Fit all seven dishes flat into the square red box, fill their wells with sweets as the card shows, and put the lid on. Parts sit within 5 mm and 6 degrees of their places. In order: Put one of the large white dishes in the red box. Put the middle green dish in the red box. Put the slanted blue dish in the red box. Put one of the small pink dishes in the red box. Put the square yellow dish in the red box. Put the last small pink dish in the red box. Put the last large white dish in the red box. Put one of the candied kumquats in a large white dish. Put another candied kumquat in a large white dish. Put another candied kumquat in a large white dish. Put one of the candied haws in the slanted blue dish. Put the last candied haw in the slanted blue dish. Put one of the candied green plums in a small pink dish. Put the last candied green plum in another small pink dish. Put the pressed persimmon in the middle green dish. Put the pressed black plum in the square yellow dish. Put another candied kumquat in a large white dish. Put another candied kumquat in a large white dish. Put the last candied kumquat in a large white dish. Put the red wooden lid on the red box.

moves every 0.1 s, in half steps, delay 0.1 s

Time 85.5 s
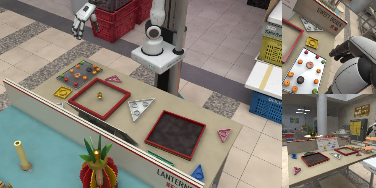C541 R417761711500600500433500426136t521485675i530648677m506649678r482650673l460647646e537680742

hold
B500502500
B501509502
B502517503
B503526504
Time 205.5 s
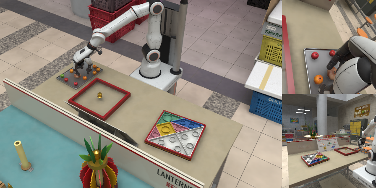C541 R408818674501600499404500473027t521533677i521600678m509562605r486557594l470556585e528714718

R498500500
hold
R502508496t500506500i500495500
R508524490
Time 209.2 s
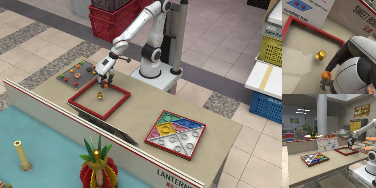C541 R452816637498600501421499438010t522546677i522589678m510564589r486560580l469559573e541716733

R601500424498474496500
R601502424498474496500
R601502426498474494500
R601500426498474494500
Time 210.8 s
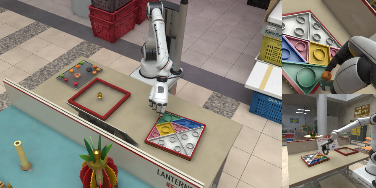C541 R542816576498600501487501401010t521546676i522589678m510564589r485561579l469559573e527714706

R605498434498474496500
R603498434498474496500
R603498434496474496500
R603498436496474496500
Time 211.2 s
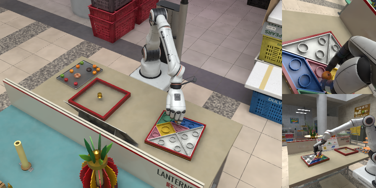C541 R565816561499600501507501400010t521546676i522589678m510564589r485561579l469559573e533718690

R595498443498476496500
R587500449498478496500
R563504461498484496500
R542506475496490496500
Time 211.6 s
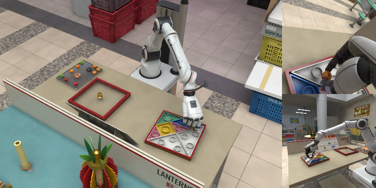C541 R585817550499600502524502403010t521546676i522589678m510564589r485561579l469559573e540725676

R516502490
R504500498
hold
hold
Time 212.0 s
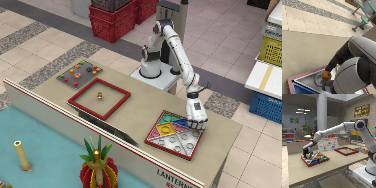C541 R588817547500600500526500404010t521546676i522589678m510564589r485561579l469559573e542727672

R498502502t501507498i500492498
R498508504t501506499i500493499
R498518504t501505499i500495499m499499502r500500501l501499501
R498522504t501504500m499499504r500499503l501499502
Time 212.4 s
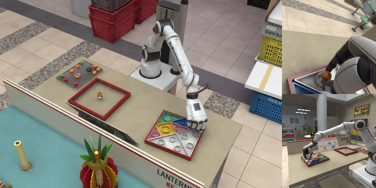C541 R588819548500600500526500404010t521545677i521589678m510564589r485561579l469559573e541727673

R500518502i501496499m500499505r500499504l501499503
R500512502t500503499m500500505r500499504l501499504
R500508502m500500504r500499504
Ri500496499m500500504r500499503l501499503
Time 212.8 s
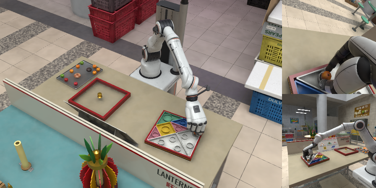C541 R588823548500600500526500404010t522545677i522590678m509562595r486559584l470558577e542728672

Rm500500503r500499503
R498498502i500497499m500500503l500499502
hold
Rr500500501
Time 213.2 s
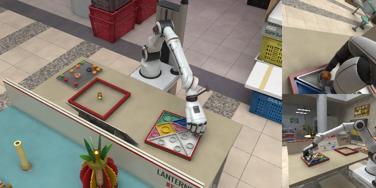C541 R588824548500600500526500404010t521545677i522590678m509562599r486558588l469556580e542728671

Rt500502500i500497500
R500496502500504500500t500501500i500499500
R500496502500506500500t500499500i500501500r500500499
Rt500499500
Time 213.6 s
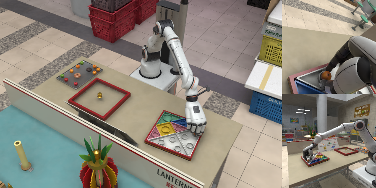C541 R588823547501600500524500403011t521544677i522590679m509562599r486558588l469556580e542728671

R500496502t500498500i500502500
R500484502t500497500i500503500m500500499
R496468504t500494500i499506500m500500501r500500501
R484464510t500491500i499508500m500500503r500500503l500500502
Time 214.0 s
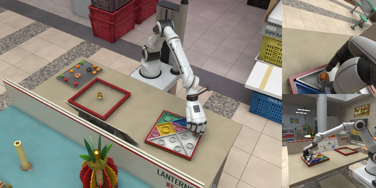C541 R588821548501600500524500403015t521541677i522593678m509562599r486558588l469556580e542728672

R468470520500502500500
R445482537500510500500m499500503r500500503l501500502
R421492549500518500500m499500503r500500503l501500502
R403498562500522500500l501500502
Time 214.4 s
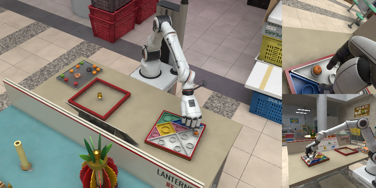C541 R579816553501600499519499402027t521534677i521600679m509562603r486558591l469556582e539724678

R393498568502524500500r500499502
R393498570502524502500m500500501
R391498572502526502500
R393498572502526502500
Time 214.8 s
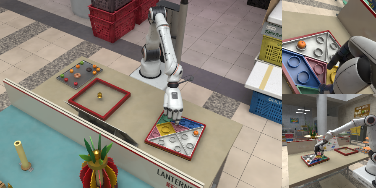C541 R557816567502600499501499400027t521533677i521601679m509562605r486557594l470556584e531717694

R389500572504526502500
R391500572504526504500
R391498574504526504500
R393498572502526502500
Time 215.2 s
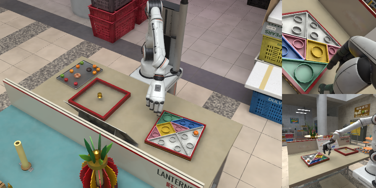C541 R533816582502600499481499402027t521533677i521601679m509562605r486557594l470556584e527714710

R393500572502526502500
R393500574504526504500
R393498574504526504500
R391498576502526504500
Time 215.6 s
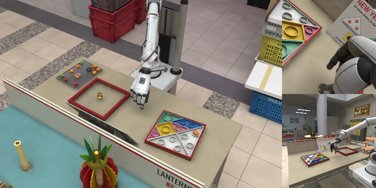C541 R510816597502600499463499407027t521533677i521601679m509562605r486557594l470556584e527714725

R395500574502524504500
R393500576504526502500
R395498576504526502500
R393498578502526504500
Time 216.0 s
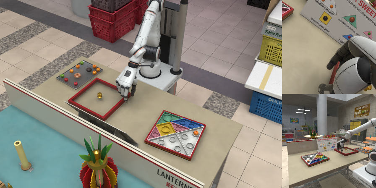C541 R487816613502600499446500416027t521533677i521601679m509562605r486557594l470556584e532715734

R391500578502526504500
R393500576504526504500
R395500578504526504500
R395498580504526502500
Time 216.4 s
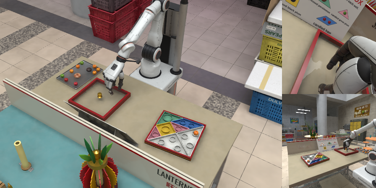C541 R464816629501600498431500428027t521533677i521601679m509562605r486557594l470556584e539717736

R395498580504526502500
R393500580504526504500
R395500580502526504500
R395498580502526504500
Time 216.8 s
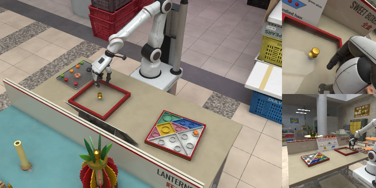C541 R442816646502600499419500442027t521533677i521601679m509562605r486557594l470556584e542716730

R393498584504526504500
R395500582504526504500
R397500582504526502500
R397500584504526502500
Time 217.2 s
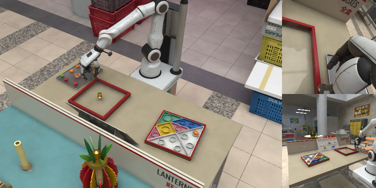C541 R419816663501600499409501459027t521533677i521601679m509562605r486557594l470556584e536714722

R399498582502526504500
R397498584502528504500
R401500582504526504500
R407500575504524504500
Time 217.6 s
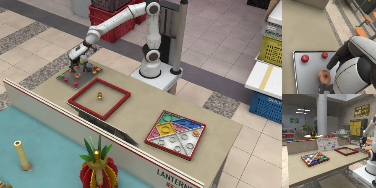C541 R397816680502600498403501477027t521533677i521601679m509562605r486557594l470556584e523714716

R419500567504520504500
R439506551502516504500
R463512533502510504500
R482510516
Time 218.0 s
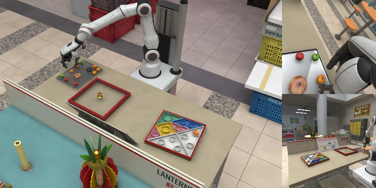C541 R382818693501600499400501490027t521533677i521601679m509562605r486557594l470556584e510715715

R496502504502502502500
R500498500
R500498500
R502502498t500504500i500495500
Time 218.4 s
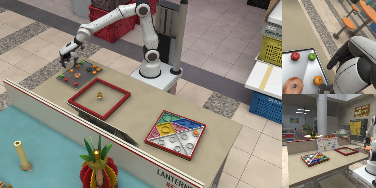C541 R380818694500600500400500492027t521533677i521601679m509562605r486557594l470556584e508715715

R508514492t500506500i500493500
R512526486502500502500t500506500i500493500
R510530490t500505500i500492500
R506526496t500505500i500492500
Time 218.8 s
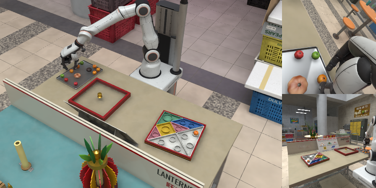C541 R382822692500600501400500492018t521539677i522594679m509562605r486557594l470556584e508715714

R502518500t500505500i501492500
R500512500t500505500i501492500
Rt500502499i500495498
R502504500t501507498i501493497m500500498r500501498l500500499
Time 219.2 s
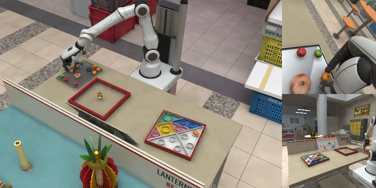C541 R382826692499600501400499492011t521542677i522587680m509562605r486557594l470556584e506716714

Rt501511497i501490497m500499495r500500496l501500496
Ri501490497m500500495r500500496
R502496500t501511497m500500495r500500496l501501496
R502492500m500500496r500500496l501501497
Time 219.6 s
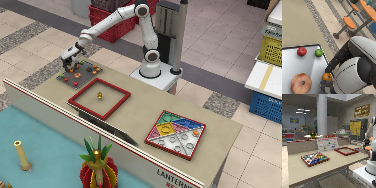C541 R382826692499600501400500492010t521543677i522585678m509562601r486557590l470556580e506716714

R500484500m500500496r500501496l501501497
R500474500m500500496r500501496l500501497
R502464500m500500496r500501496l500500497
R500460500m500500496r499501496l500501497
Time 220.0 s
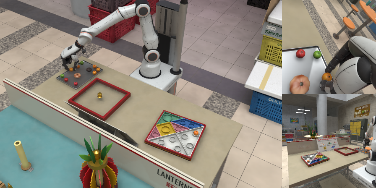C541 R382822692499600501400499492010t522543676i522586678m509563596r486558585l470558576e508716714

R500470500m500500496r499501496l500501497
Rm500500496r499501497
hold
Rm500501498r500502499l500501499
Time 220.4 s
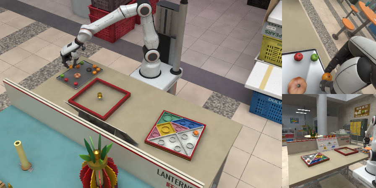C541 R382818692499600501400499492010t522543676i522586678m509563591r486559580l469559573e510715714

hold
hold
R502500500
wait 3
R502484500
R504470498
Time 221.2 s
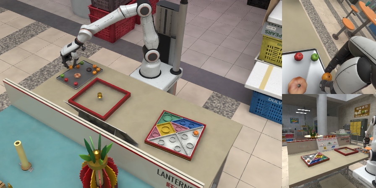C541 R382818692500600501400500492010t522543676i522586678m509564589r486560580l469560572e510715714

R514462488500496500500
R528468476500492500500
R551480457500488500500
R571494441500484500500
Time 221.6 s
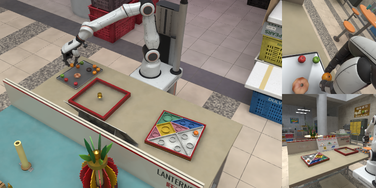C541 R386811688499600501401499488010t522543676i522586678m509564589r486560580l469560572e514714715

R587500427500478498500
R593500419498476498500
R601500414498476498500
R601500414500476498500
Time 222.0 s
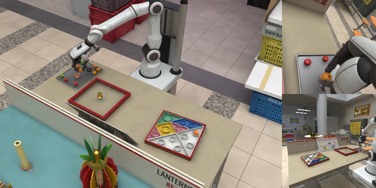C541 R405811672498600501404499472010t522543676i522586678m509564589r486560580l469560572e527714717

R601498414498476496500
R599500414498474496500
R599500414498474496500
R599500414498476496500
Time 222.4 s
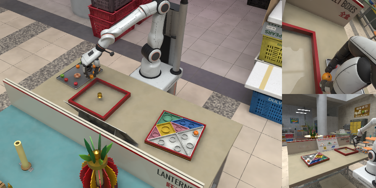C541 R427811654498600501411499455010t522543676i522586678m509564589r486560580l469560572e538715724

R599500414498476496500
R601500412498474496500
R599500414496474496500
R601502414496476496500
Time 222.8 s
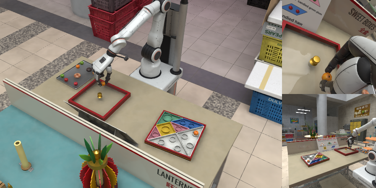C541 R448810636498600501420499440010t522543676i522586678m509564589r486560580l469560572e540716731

R601500412498476496500
R601500412498474496500
R597500414498474496500
R599502414498474496500
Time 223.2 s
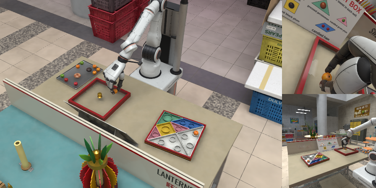C541 R470811617498600501432499426010t522543676i522586678m509564589r486560580l469560572e535715733

R601500412498476494500
R599500414498476494500
R599500414496476496500
R597500416496476496500
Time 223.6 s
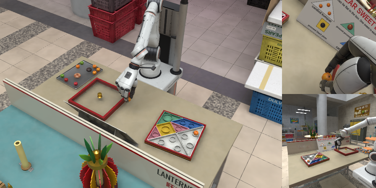C541 R492811599498600501447500415010t522544676i522586678m509564589r486560580l469560572e528714726

R597498416498474496500
R601498412498474496500
R597500414496476496500
R597500414496476498500
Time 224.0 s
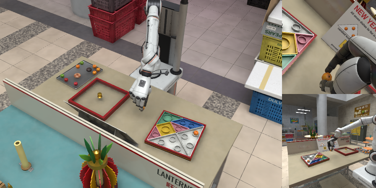C541 R514811580499600501463501407010t522544676i522586678m509564589r486560580l469560572e526714712

R597500416498476498500
R599498414498474496500
R595498417496476496500
R597498416496476496500
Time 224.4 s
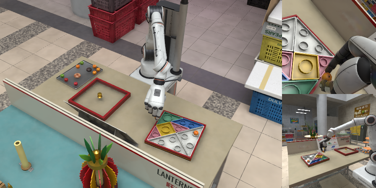C541 R535811562499600501481501402010t522544676i522586678m509564589r486560580l469560572e528716696

R599500414496476496500
R597498414496476498500
R599498414498476498500
R595498417498476496500
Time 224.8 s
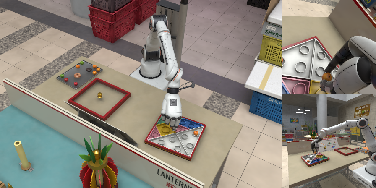C541 R557811544498600501499501400010t522544676i522586678m509564589r486560580l469560572e533723678

R587500423496478496500
R577504431496480496500
R557524451496486496500
R535542467496492498500
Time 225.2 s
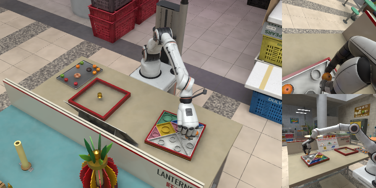C541 R575812528499600502515502401010t522544676i522586678m509564589r486560580l469560572e540735661

R516532486496496498500
hold
hold
hold
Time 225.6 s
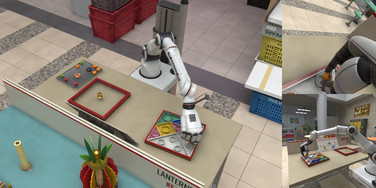C541 R579817525499600501518501402010t522544676i522586678m509564589r486560580l469560572e542740656

hold
hold
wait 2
R498502504t501508498i501492498r500501499
R496510506t501506499i501494499r500501500l501499501
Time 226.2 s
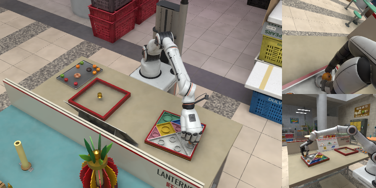C541 R578817525500600500518500402010t522544676i522586678m509564589r486560580l469560572e542739656

R496518504t501505499i501495499m500500502r500500501l501499502
R498520502t501504499m500499504r500499503l501499503
R500518502t500504499i500496498m500499505r500499504l501499503
R500512504t500503500i500496499m500499505r500499504l501499503
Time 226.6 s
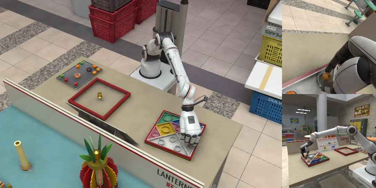C541 R578822525500600500518500402011t522543677i522586679m509563592r486560582l469559574e542740656

R500506504m500499504r500499503l501499503
Rt500503499i500496499m500500504r500499503l500499503
hold
R500498502i500497499m499500502r500499502l500499502
